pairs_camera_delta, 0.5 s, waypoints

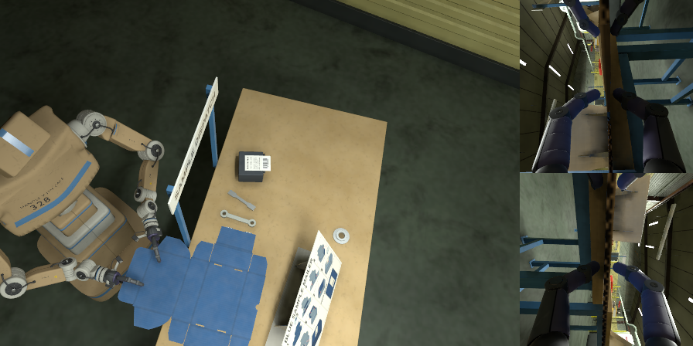R -475 448 1675, 97 24 -6, 5 -45 -89, 18, tips 0 -17 146, 0 17 147. L -412 358 1722, 33 85 -41, -6 45 89, 18, tips 0 18 146, 0 -16 147. Base. Camera 2525, 6 -45 -89

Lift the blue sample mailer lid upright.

R: position x=+0 y=+0 z=+0 grip=-12 thumb thumb_x=+0 thumb_y=+7 thumb_z=+0 index index_x=+0 index_y=-7 index_z=+0 | L: position x=+0 y=+0 z=+1 grip=-12 thumb thumb_x=+0 thumb_y=-7 thumb_z=+0 index index_x=+0 index_y=+7 index_z=+0 | base forward=+0 left=+0 turn_left=+0.0
